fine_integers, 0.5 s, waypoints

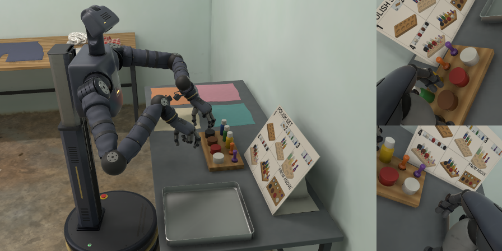R 446 -255 161, 0 0 -100, 99 -14 0, 60, tips 15 9 124, 23 84 126, 6 84 126, -10 40 66, -21 39 60. L 519 -53 135, 1 -1 -100, -90 44 -1, 60, tips 15 -9 125, 24 -84 126, 6 -84 126, -10 -40 66, -22 -39 60. Base. Camera 473 -1658 1070, -1 86 -50, 100 1 -1
44569,-25503,16068,23638,20634,47,6002,1495,941,12450,2338,8443,12574,619,8441,12553,-977,4007,6619,-2123,3876,5971,51909,-5317,13499,-16644,26613,-212,6001,1476,-916,12451,2406,-8429,12566,640,-8404,12562,-977,-4040,6577,-2151,-3915,5953,0,0,0

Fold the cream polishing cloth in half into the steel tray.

41998,-6044,12506,24182,20153,-25,5984,1503,911,12450,2316,8486,12573,618,8404,12564,-983,4013,6681,-2054,3877,5939,48050,14584,12068,-17291,26267,-50,6023,1482,-922,12453,2403,-8445,12567,634,-8402,12564,-977,-4039,6587,-2130,-3920,5957,-9,-2,-4
